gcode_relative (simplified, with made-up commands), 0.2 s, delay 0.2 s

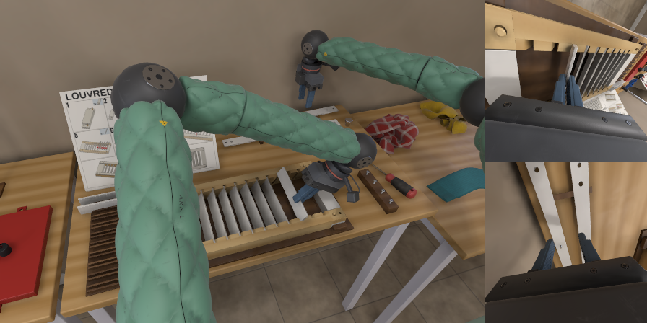R 997 -310 107, -1 1 -100, -100 -3 1, 47. L 610 -117 64, 11 57 -81, 0 82 58, 5. Base. Camera 139 193 736, 68 -21 -70, -29 -96 1

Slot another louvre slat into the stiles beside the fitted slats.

T2 G91 G1 X1.4 Y6.0 Z-8.4 A-0.1 B0.8 C0.5 S0.0
